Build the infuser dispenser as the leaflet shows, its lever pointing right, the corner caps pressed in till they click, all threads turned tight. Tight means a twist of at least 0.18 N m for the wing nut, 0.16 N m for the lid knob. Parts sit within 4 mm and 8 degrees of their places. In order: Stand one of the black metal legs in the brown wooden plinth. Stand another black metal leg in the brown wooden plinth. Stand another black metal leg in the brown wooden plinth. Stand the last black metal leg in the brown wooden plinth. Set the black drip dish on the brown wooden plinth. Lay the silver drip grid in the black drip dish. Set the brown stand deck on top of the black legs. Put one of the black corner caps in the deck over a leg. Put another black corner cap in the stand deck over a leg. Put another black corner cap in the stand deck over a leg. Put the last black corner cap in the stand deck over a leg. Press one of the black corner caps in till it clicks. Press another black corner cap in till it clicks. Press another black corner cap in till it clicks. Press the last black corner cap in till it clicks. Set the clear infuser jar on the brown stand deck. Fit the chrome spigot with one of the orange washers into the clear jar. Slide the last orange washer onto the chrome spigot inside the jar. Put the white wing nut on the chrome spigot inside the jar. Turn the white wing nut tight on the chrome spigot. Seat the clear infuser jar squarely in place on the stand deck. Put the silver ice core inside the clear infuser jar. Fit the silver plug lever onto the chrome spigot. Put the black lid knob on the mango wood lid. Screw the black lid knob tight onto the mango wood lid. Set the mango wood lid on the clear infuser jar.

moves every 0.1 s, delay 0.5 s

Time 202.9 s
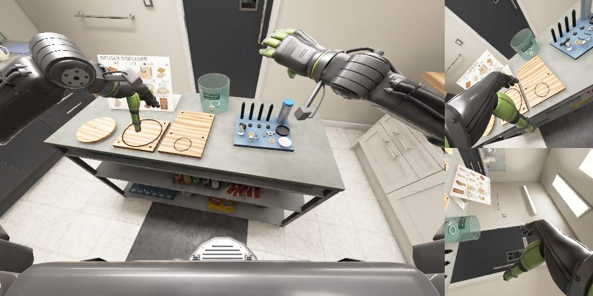C552 R543553368509564577429451549096t515488623i521606624m504606625r487607622l472604602e618552279 L438575346500600500482500402096t515512623i521394624m504394625r487393622l472396602e374553280 E500552

R514520478477515509500e501503499
R512516478480513507500
R510513480482511506500
R508508482485510505500
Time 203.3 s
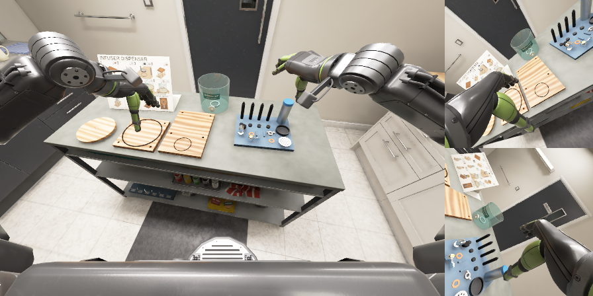C552 R551566360508591542456466583096t515488623i521606624m504606625r487607622l472604602e618553279 L438575346500600500482500402096t515512623i521394624m504394625r487393622l472396602e374553280 E500552

R506507484488508503500
R505505487491506502500
R503503491494504501500
R502501494496502501500
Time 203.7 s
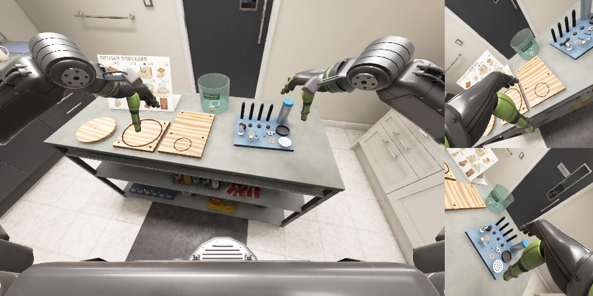C552 R555572351503599516473486595096t515488623i521606624m504606625r487607622l472604602e619553278 L438575346500600500482500402096t515512623i521394624m504394625r487393622l472396602e374553280 E500552

hold
hold
hold
hold
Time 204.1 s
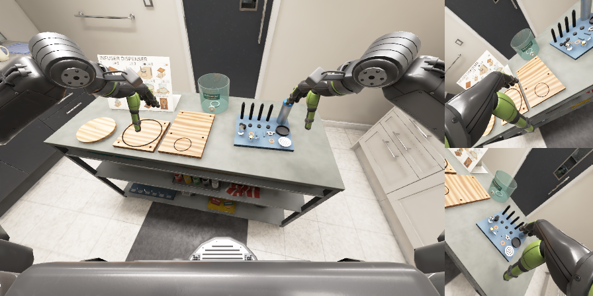C552 R557575345500600501483499599096t515488623i521606624m504606625r487607622l472604602e619553277 L438575346500600500482500402096t515512623i521394624m504394625r487393622l472396602e374553280 E500552

hold
R500498498
hold
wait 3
Li501500500r500508501l500501501
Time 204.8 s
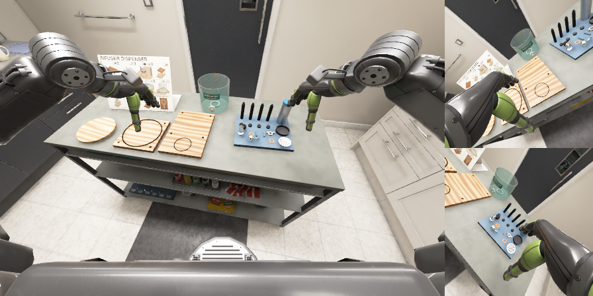C552 R558575345500600500483500599096t515488623i521606624m504606625r487607622l472604602e619553277 L438575346500600500482500402096t515512623i521394624m504394625r487393622l472396602e374553280 E500552

Li502500500m501500500r500538496l502520507
Li502500500m502500500r502563471l505552499
Lr502554450l507563471
Lr502527451l505542452
Lr501505472
Ll500500484
Ll501500498
